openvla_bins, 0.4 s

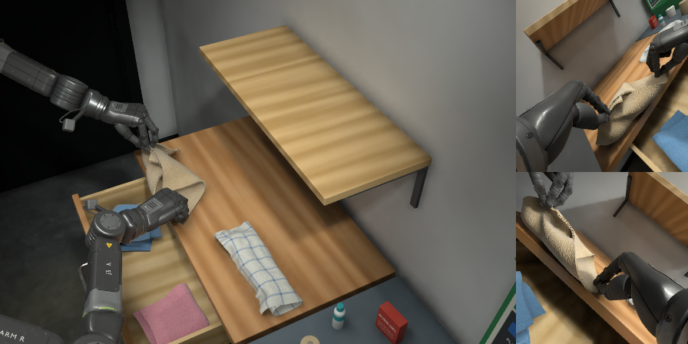R -184 98 1334, 38 34 86, 57 -82 7, 0, tips 15 45 123, 24 48 125, 7 49 125, -10 43 56, -22 42 51. L -273 -66 1416, 41 70 59, -91 26 33, 0, tips 14 -37 125, 22 -43 123, 7 -53 127, -10 -43 56, -22 -42 51. Base. Camera 1771, -1 -73 -68

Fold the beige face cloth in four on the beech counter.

128 128 128 128 128 128 1 128 128 128 128 128 128 128 128 128 128 128 128 128 128 128 126 131 142 126 148 116 0 128 128 128 128 128 128 128 128 128 128 128 128 128 128 128 128 128 128
